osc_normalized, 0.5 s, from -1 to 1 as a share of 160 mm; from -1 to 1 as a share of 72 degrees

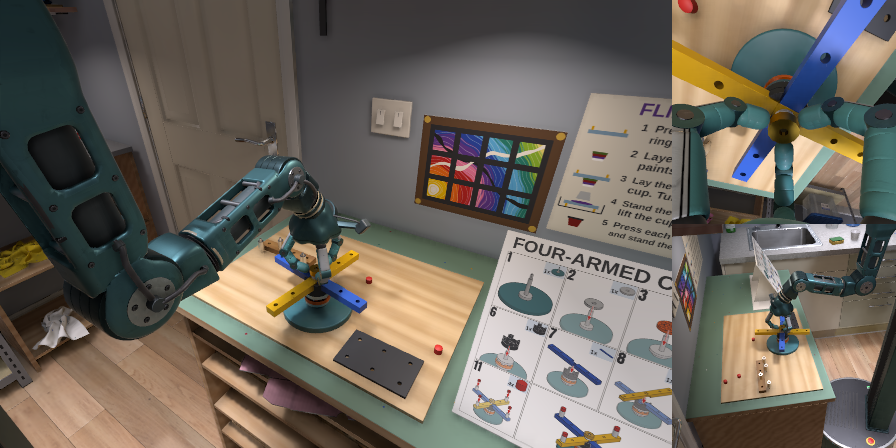R 420 125 102, 0 0 -100, -98 -20 0, 30, tips 0 -23 136, 20 12 136, -20 12 137. Base. Camera 115 -361 547, 51 70 -50, 80 -59 -1

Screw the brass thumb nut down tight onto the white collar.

[-0.004, 0.000, -0.005, -0.003, 0.002, -0.598, 0.87, 0.000, 0.015, -0.013, -0.024, -0.014, -0.016, 0.028, -0.017, -0.019, 0.000, 0.000, 0.000]
